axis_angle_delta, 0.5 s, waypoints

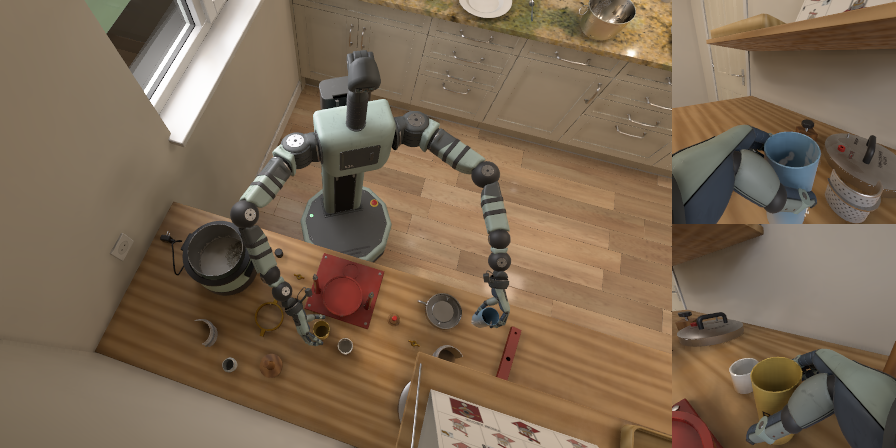R 658 -255 65, 27 72 -64, 95 -31 6, 78, tips 13 -5 104, 18 85 105, 3 84 105, -11 84 102. L 758 291 168, 45 -67 -59, -84 -54 -4, 46, tips 14 -3 104, 17 -61 106, 3 -63 106, -12 -61 102. Base. Camera 856 -240 1527, -37 8 -93, 21 98 0

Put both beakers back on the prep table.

right position: -1.8 -4.5 5.1; rotation: 0.69 -0.08 0.72 0.1; gripper: 7.7; thumb: 0.0 0.0 0.0; index: 0.0 -0.1 0.0; ring: 0.1 0.1 0.0
left position: 3.2 3.9 -8.7; rotation: 0.01 -0.03 1.00 13.1; gripper: 3.1; thumb: 0.0 -3.9 -0.8; index: 0.0 2.5 -0.9; middle: 0.1 1.3 -0.4; ring: 0.0 0.4 -0.1
base: 0.0 0.0 0.0
